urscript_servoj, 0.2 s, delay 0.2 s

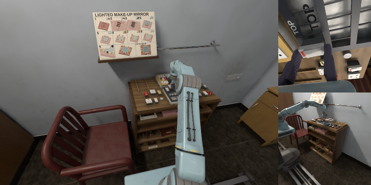R joints 23 59 7 48 -31 87 -134, 705 -241 876, 0 1 -100, -100 -1 0, 44. Torso joints 439. Base. Head -11 40. Camera 24 169 1436, 76 -14 -64, -19 -98 0
servoj([0.4029, 1.0328, 0.1169, 0.8369, -0.5415, 1.5212, -2.3401])
rq_move(101)
set_torso([0.439])
set_base([0.000, 0.000, 0.0000])
set_head([-0.1865, 0.6941])

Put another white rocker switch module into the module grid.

servoj([0.4085, 1.0479, 0.1232, 0.8621, -0.5261, 1.4686, -2.3182])
rq_move(132)
set_head([-0.1891, 0.6941])
